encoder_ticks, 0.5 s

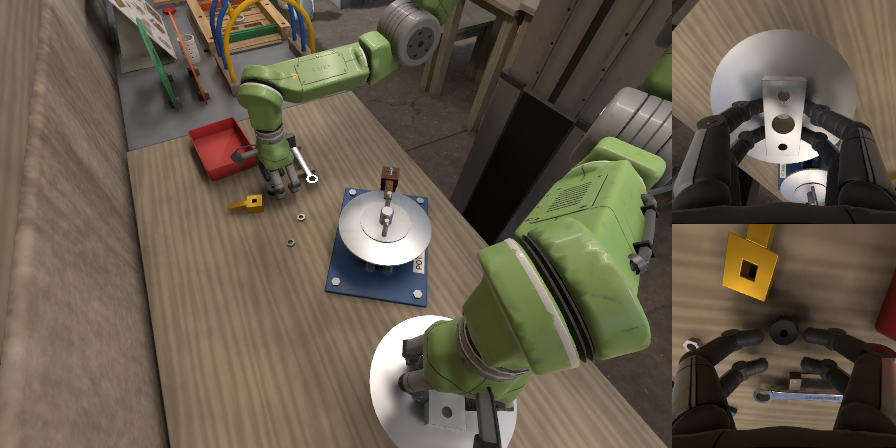R joints 5 0 20 68 146 106 -131, 480 -232 813, 0 0 -100, 3 -100 0, 38, tips 18 -27 131, 18 27 131, -18 26 131, -18 -26 131. L joints 17 -12 55 65 126 140 -109, 474 317 975, 0 0 -100, 78 -62 0, 35, tips 19 25 146, 18 -26 146, -18 -26 146, -18 25 146. Torso joints 839. Base. Camera 631 332 1416, -29 -52 -80, -88 48 0
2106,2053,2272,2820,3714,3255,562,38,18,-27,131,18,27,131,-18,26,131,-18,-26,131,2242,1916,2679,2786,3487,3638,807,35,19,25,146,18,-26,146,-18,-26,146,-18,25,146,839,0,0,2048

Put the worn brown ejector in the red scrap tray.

2035,1913,2375,3000,3592,3473,850,47,18,-32,131,18,32,131,-18,32,131,-18,-32,131,2242,1913,2685,2787,3483,3643,803,20,19,-13,127,18,26,112,-18,27,111,-18,-26,112,840,0,0,2048
